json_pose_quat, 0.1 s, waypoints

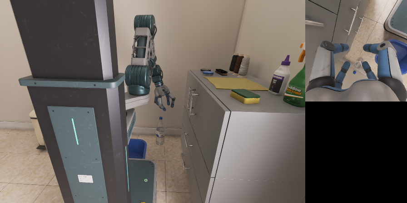R 405 -281 287, -1 -34 -94, 38 87 -32, 63, tips 0 -42 157, 40 0 156, 0 40 157, -40 0 156. Camera -556 -229 715, 92 4 -38, 5 -100 1
{"arm": {"position": [0.405, -0.281, 0.287], "rotation": [0.029, 0.192, 0.966, -0.169], "gripper": 0.063, "thumb": [0.000, -0.042, 0.157], "index": [0.040, 0.000, 0.156], "middle": [0.000, 0.040, 0.157], "ring": [-0.040, 0.000, 0.156]}}

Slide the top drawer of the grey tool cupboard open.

{"arm": {"position": [0.394, -0.299, 0.225], "rotation": [0.063, 0.248, 0.934, -0.249], "gripper": 0.070, "thumb": [0.000, -0.044, 0.158], "index": [0.045, 0.000, 0.158], "middle": [0.000, 0.045, 0.158], "ring": [-0.045, 0.000, 0.158]}}
